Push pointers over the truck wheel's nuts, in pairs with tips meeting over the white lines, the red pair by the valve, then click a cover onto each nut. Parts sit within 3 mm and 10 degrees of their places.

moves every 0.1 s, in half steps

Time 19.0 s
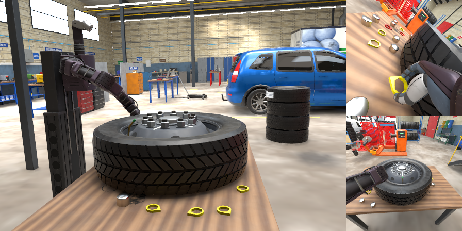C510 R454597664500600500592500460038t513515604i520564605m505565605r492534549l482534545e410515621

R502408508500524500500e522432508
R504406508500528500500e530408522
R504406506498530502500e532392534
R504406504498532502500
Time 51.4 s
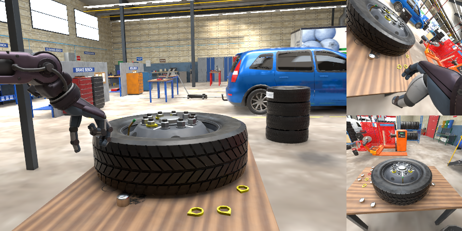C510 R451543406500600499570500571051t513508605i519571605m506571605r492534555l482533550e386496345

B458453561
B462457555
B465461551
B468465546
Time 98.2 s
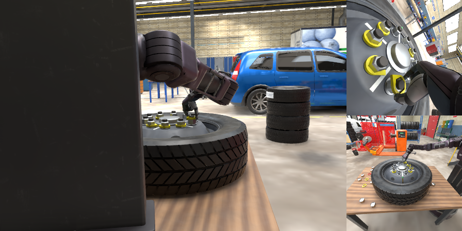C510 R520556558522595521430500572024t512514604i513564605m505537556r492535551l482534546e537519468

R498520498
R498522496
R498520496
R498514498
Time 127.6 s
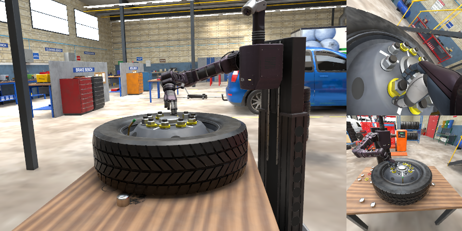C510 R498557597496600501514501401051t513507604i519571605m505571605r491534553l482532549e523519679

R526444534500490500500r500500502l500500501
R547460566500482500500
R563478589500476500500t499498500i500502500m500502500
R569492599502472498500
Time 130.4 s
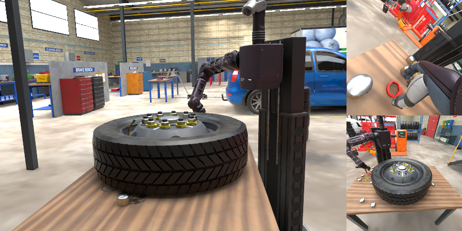C510 R555602688500600500599500486055t512506605i519573605m505573605r491534555l482532550e557507720

hold
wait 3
R498500498
hold
hold
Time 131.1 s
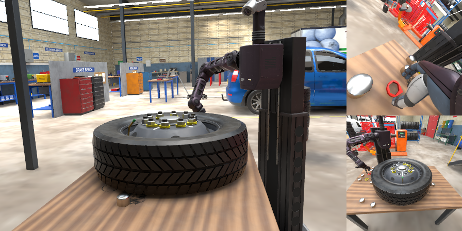C510 R555602688500600500599500486055t512506605i519573605m505573605r491534555l482532550e557507720

hold
R504500496
R508502494
R510512492500502500500
R508524492
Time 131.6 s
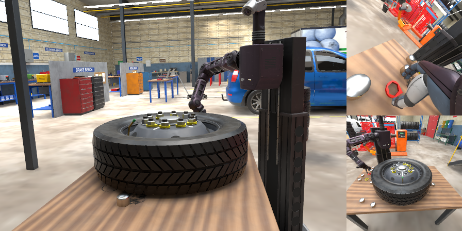C510 R556604687500600500599500485055t512506605i519573605m505573605r491534555l482532550e557508719

R506534494
R502538496e488524488
R502536498
R500528498t500506500i500494500m500494500
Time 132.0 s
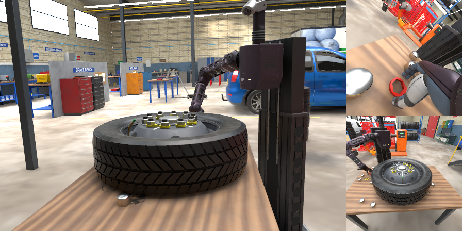C510 R557611687500600500599500485055t512506605i519573605m505573605r491534555l482532550e555513717

R502520498t500512500i500488500m500488500
R500512498t500512500i500488500m500488500
Rt500511500i500489500m500489500
Rt501500500i500499500m500499500
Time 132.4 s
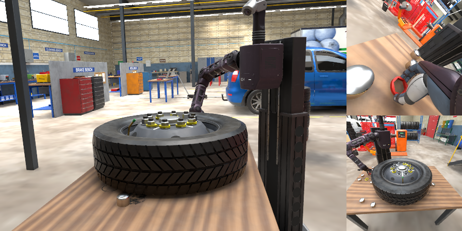C510 R557613687500600500599500485037t512513605i520563606m505562606r491534555l482532550e554515716

Rt501506499i500498499m500498499r500500499l501501499
Rt501508499i499498499r500500498l501501498
Rt501510499i499495499m500496499
Rt501509499r500500498l501500498
Rt501508499r500500498l500500498
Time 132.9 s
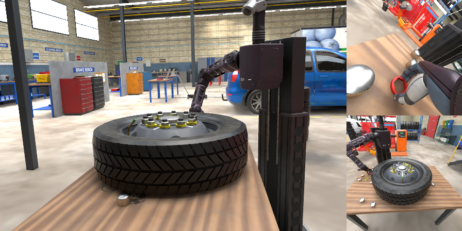C510 R557613687500600500599500485037t512514605i520563605m505563605r491534553l482533547e554515716

R500496498r500500498
R500484498
R500466498r500500498l500501498
R500448498500502500500t500507499
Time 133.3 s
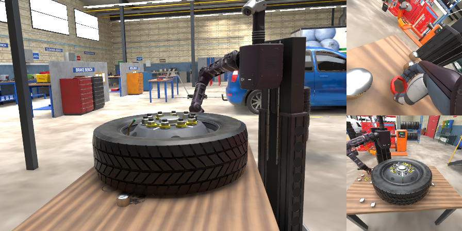C510 R557610687500600500599500485037t513514605i520563605m505562605r491534551l482533546e555513717

R494432494498508500500t500506499i500496499m500498499r500501498
R488420486500518500500r500501499
R480418480500528500500t500508499m500497500
R476426476500532500500i499495500m500497500
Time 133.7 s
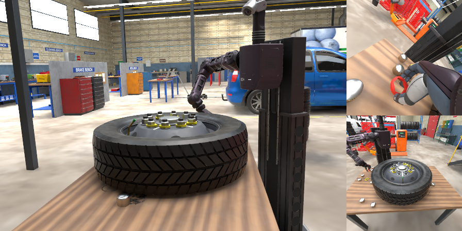C510 R554593684499600500596501471037t512514605i520563605m505562605r492535549l482534545e558502721

R476434474500534500500t501509499
R476440472500536500500m500496499r500501499
R476444474500536500500
R476446474498534500500
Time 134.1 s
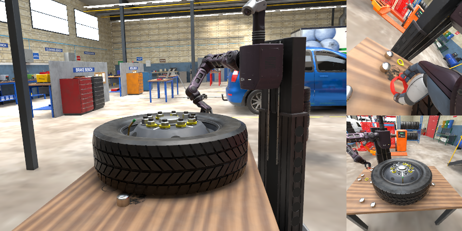C510 R549583680499600501587501451037t512514605i520563606m505562606r492536549l482534545e561494723

R476450474498534500500
R474450474500536500500t501507499m500497499
R474452474500536500500t501508499i500495499
R476454472500534500500t500507499
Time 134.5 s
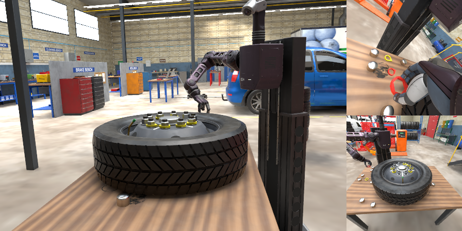C510 R544571674499600500571501429037t513514605i520563606m505562605r492536548l482534544e564489724

R474456472500534500500t500508499
R474458472500534500500
R472458470500536500500
R472460468500534500500t501508499
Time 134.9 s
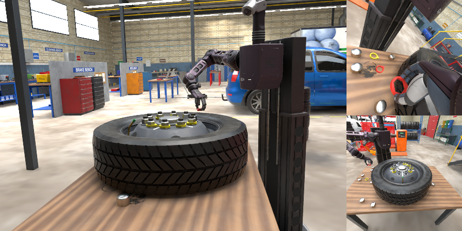C510 R538562669499600501551501414037t512514605i520563605m505562605r492536548l482534544e566486724

R468462466500534500500
R468464464498534500500
R466466462498536500500
R466468462500536500500
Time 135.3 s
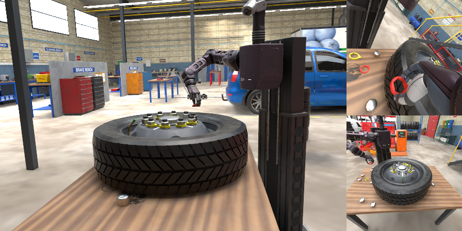C510 R531555662500600501529501404037t512514605i520563605m505562605r492536548l482534544e567485724

R464470460500534502500
R464472458500534502500
R462474456500534500500
R460476456500534500500
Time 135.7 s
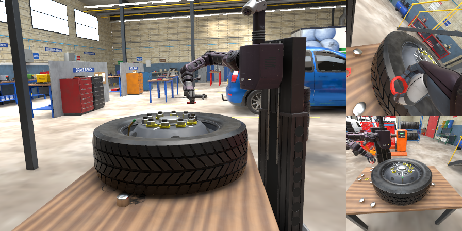C510 R524550654500600501505501400037t512514605i520563605m505562605r492536548l482534544e564488723

R458478452498536500500
R458480450498536500500
R455482448500534500500t501509499i499495499
R453484448500534500500
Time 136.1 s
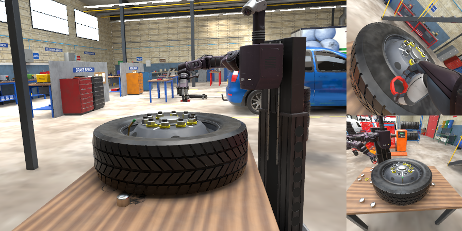C510 R515546644500600501481501402036t512514605i520563605m505562605r492536548l482534544e557495721

R453488446500536502500
R453488444500536502500l500500499
R455490444500536500500e450536464
R455490444498536500500
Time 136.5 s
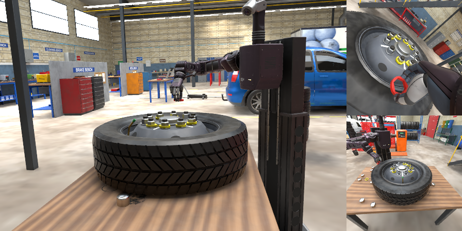C510 R505544634501600501457501410036t512514605i520563605m505562605r492536548l482534544e546504714

R457492444500534502500
R461494446500534502500
R461494444500536502500
R463494446500536500500
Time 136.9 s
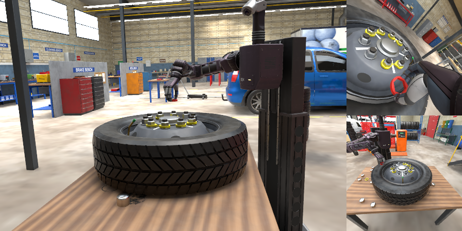C510 R497543623500600500437500423036t512514605i520563605m505562605r492536548l482534544e536511704

R465496446500534500500e455512444
R465498444500534502500e455494446
R467498446500534502500e457486444
R469496446500534502500e459486440
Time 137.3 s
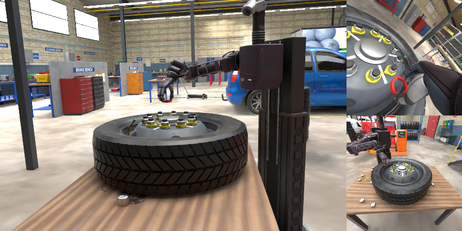C510 R489542612501600500420500440036t512514605i520563605m505562605r492536548l482534544e527511692

R471498446500534502500e463488440
R471500448500534502500e465484436
R473500448500534500500e467478434
R473500446500536500500e469468434
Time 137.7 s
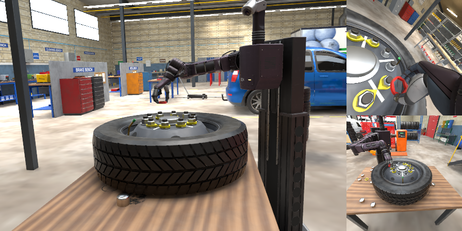C510 R483542602501600500408501461036t512514605i520563605m505562605r492536548l482534544e519508679

R475502446500534502500e471456430
R475502446500534502500e475452428
R477502448500534502500e481452430
R477502448498536500500e485452422
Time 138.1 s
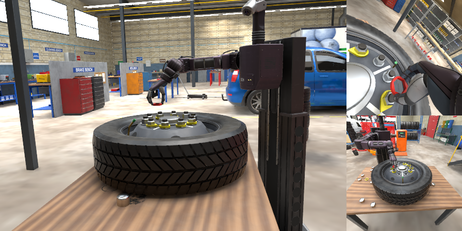C510 R478543591500600500401500485036t512514605i520563605m505562605r492536548l482534544e514499664

R477502448500534500500
R477502448500534502500
R479506448500534502500e501466408
R477504448500534502500e507466404
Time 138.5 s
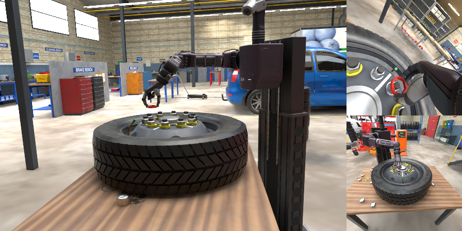C510 R473544581500600500400500510036t512514605i520563605m505562605r492536548l482534544e513491646

R477504448500534502500e513480402
R477506446500534502500e521492402
R482510450500532500500e525506404
R484510458500528500500e527514412
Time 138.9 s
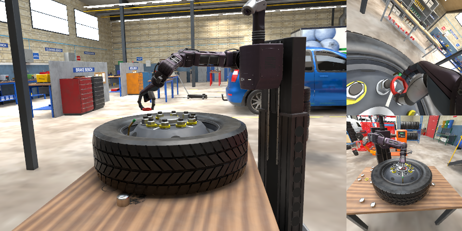C510 R468546570501600500405501532036t512514605i520563605m505562605r492536548l482534544e517489627

R488510468500522502500e527516432
R492510478500514502500
R498510486500508502500
R500510494
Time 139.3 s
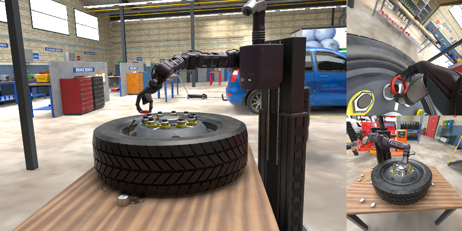C510 R466548566500600500409500541036t512514605i520563605m505562605r492536548l482534544e522492616

hold
R502502500
hold
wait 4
R504498502
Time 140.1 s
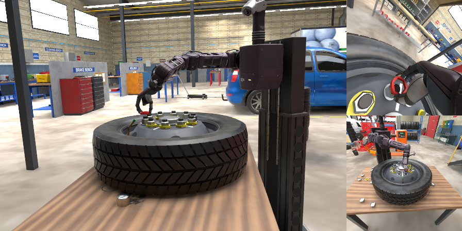C510 R466549566499600500409499541036t512514605i520563605m505562605r492536548l482534544e522493615

hold
hold
hold
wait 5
R504510502
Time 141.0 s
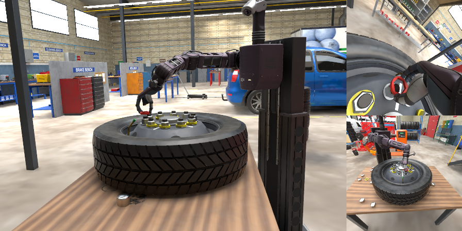C510 R466549567499600500409499541036t512514605i520563605m505562605r492536548l482534544e522493616

R504520504t502513498i499493499m501496499
R504524504m501495499r500500499l500501500
R502518502t502514498l500501499
R502518500t501513498e502506494
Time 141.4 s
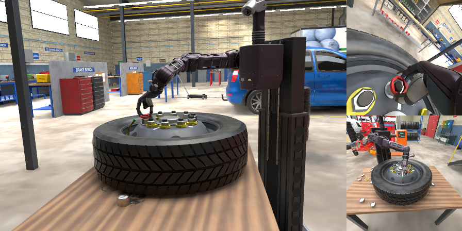C510 R466554567500600500409500541036t513514605i520563605m506562605r492536547l481535543e521495616

R502518500t501511498m500496499
R504518500t501509499i499494499m500497499
R504522500
R502522498
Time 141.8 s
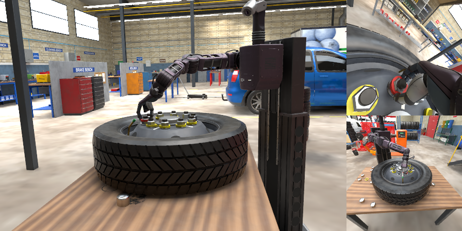C510 R466558567499600500409499541036t513514605i520563605m506562605r492536547l481535543e522497615

R502520498
R502516500
R502512500e502516502
Re500514498
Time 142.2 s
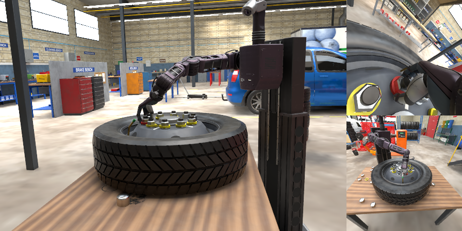C510 R466561567499600500409499541036t513514605i520563605m506562605r492536547l481535543e522500615

R504504500
Rt500512498i499493499m500496499
Rt500513498
Ri499492499m500495499
R502502500t500506499i499496499m500498499
R502500500t501500500i500499500m501500500
R502498500t500498500i500502500m500502500
Rt500496500i500504500m500504500
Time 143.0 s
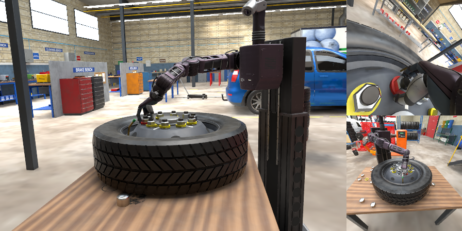C510 R466561567499600500409499541039t513512604i520565605m506563605r492536547l481535543e522501615

Rt500494500i500507500m500508500r500500501l500500501
Rm500507500r500499504l501498503
Rt500498500r500499503l500499503
Ri500501500r500499505l501498503
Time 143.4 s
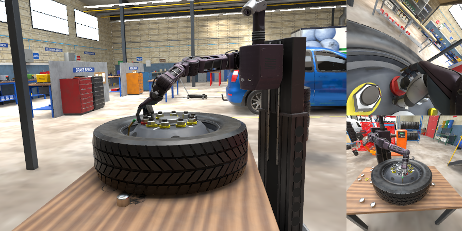C510 R466561567499600500409499541051t513507604i520571605m506571605r492535550l481534545e522501615

Rr500499504l501499504
R502496498r500499504
R504484498r500500502
R504468500r500500501l500500501
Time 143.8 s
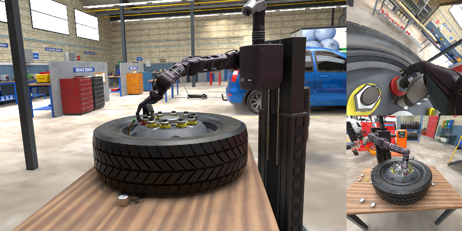C510 R466560567499600500409499541051t513508604i520571605m506571605r492534555l482533549e522500615

R500450508500498500500r500500501l500500501
R496438522500494500500
R491440554500482500500e469442580
R485450586500470500500e463440618
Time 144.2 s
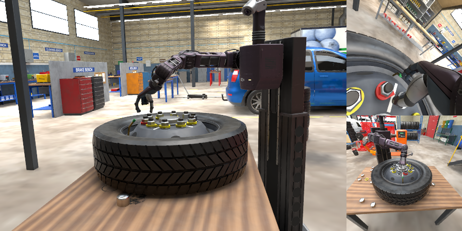C510 R465548574499600500406499534051t513508604i520571605m506571605r492534556l482532550e518492624

R483462606500464498500
R483468612500462498500
R485474610500460498500
R489476608500462500500e507484634
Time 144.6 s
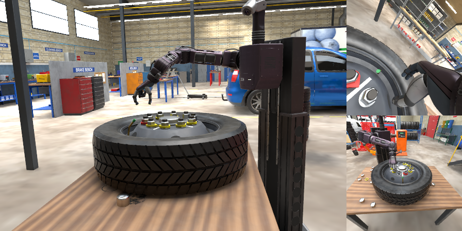C510 R461542597500600500400500507051t513508604i520571605m506571605r492534556l482532550e514484652

R495480610500464500500e517486626
R501486612502466498500e527492622
R505492612502468498500e535502618
R509494612500472500500e543508614
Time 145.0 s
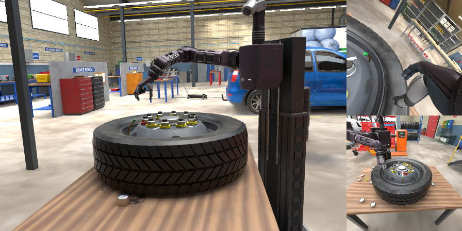C510 R461539619500600500401500483051t513508604i520571605m506571605r492534556l482532550e519483677

R511496614500476500500e549510606
R511498614500478500500e553512595
R511500612500480500500
R511500612500482498500
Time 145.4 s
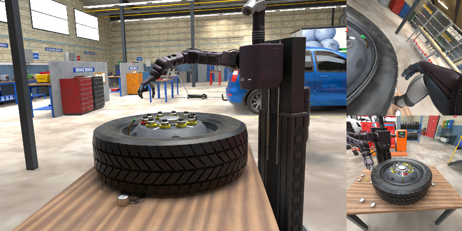C510 R462539640499600500405499470051t513508604i520571605m506571605r492534556l482532550e529485697

R509498612502482498500
R509500612502482500500
R509504612500482500500
R509504610500482500500
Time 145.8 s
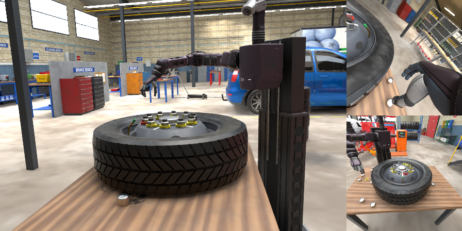C510 R464540666500600499410500457051t513508604i520571605m506571605r492534556l482532550e540489710

R507506596500484500500
R507510576502486500500
R504512550502490500500
R504512534
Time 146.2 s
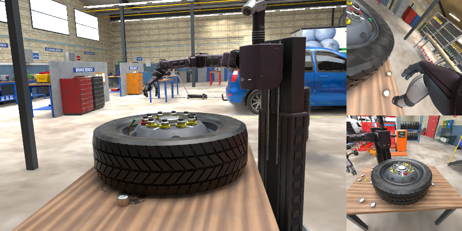C510 R465542680500600500414500449051t513508604i520571605m506571605r492534556l482532550e547492715

R502512516
R502508504
R502504498
R502502498
